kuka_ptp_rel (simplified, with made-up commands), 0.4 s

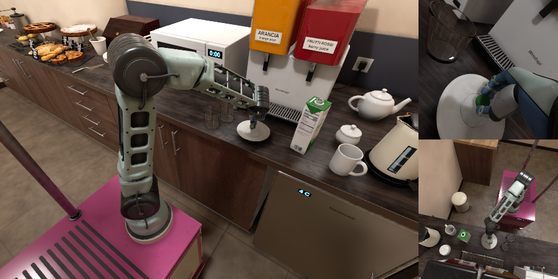R joints 41 7 11 117 43 35 -74, 760 -274 899, 1 0 -100, 98 22 1, 20, tips 13 22 105, 20 55 105, 5 55 105, -8 35 47, -18 35 43. Camera 52 -503 1462, 62 40 -67, 55 -84 0

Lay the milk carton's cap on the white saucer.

PTP_REL {A1 0.83, A2 1.54, A3 0.10, A4 1.27, A5 2.59, A6 -1.66, A7 -3.98}
GRIP(5.8)
